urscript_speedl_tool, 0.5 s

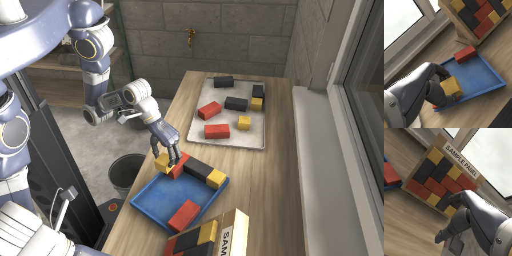R -191 600 211, 0 100 0, 98 0 -21, 96, tips 15 -12 123, 21 106 124, 4 106 125, -13 107 122, -28 104 102. L -119 664 608, -8 99 -12, -84 -1 54, 43, tips 15 -18 124, 24 -76 125, 6 -76 125, -10 -42 56, -22 -42 51. Base. Camera 775, -3 66 75, 100 4 0

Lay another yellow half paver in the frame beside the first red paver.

speedl(in_tool([0.000, 0.000, 0.000, 0.00, 0.00, 0.00]), a=5) # right
rq_move(0) # right
set_thumb([0.000, 0.000, 0.000]) # right
set_index([0.000, 0.000, 0.000]) # right
set_middle([0.000, 0.000, 0.000]) # right
set_ring([0.000, 0.000, 0.000]) # right
set_little([0.000, 0.000, 0.000]) # right
speedl(in_tool([0.030, 0.001, 0.028, -0.02, 0.01, 0.13]), a=5) # left
rq_move(180) # left
set_thumb([0.000, 0.000, 0.000]) # left
set_index([0.000, 0.000, 0.000]) # left
set_middle([0.000, 0.000, 0.000]) # left
set_ring([0.000, 0.000, 0.000]) # left
set_little([0.000, 0.000, 0.000]) # left
set_base([0.000, 0.000, 0.000])
